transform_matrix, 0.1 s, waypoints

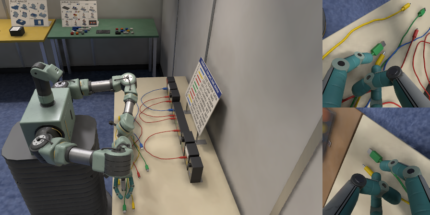R 363 -314 47, 0 -65 -76, 0 76 -65, 24, tips 0 29 102, 13 8 147, -13 8 147. L 377 131 46, -2 65 -76, -2 76 65, 23, tips 0 -28 103, 14 -8 146, -13 -8 146. Base. Camera 402 -1050 1127, 13 79 -60, 99 -13 4
right matrix: -1.000 -0.002 0.002 0.363 -0.003 0.764 -0.645 -0.314 0.000 -0.645 -0.764 0.047; gripper: 0.024; thumb: 0.000 0.029 0.102; index: 0.013 0.008 0.147; middle: -0.013 0.008 0.147
left matrix: -1.000 -0.023 -0.020 0.377 -0.030 0.762 0.646 0.131 0.000 0.647 -0.763 0.046; gripper: 0.023; thumb: 0.000 -0.028 0.103; index: 0.014 -0.008 0.146; middle: -0.013 -0.008 0.146
base: 0.000 0.000 0.000

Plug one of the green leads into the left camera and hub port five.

right matrix: -1.000 -0.005 -0.001 0.363 -0.003 0.741 -0.672 -0.325 0.004 -0.672 -0.741 0.025; thumb: 0.000 0.028 0.102; index: 0.015 0.008 0.145
left matrix: -0.999 -0.030 -0.025 0.378 -0.040 0.733 0.679 0.143 -0.002 0.680 -0.734 0.025; index: 0.014 -0.007 0.146; middle: -0.014 -0.008 0.147
base: 0.000 -0.001 0.000
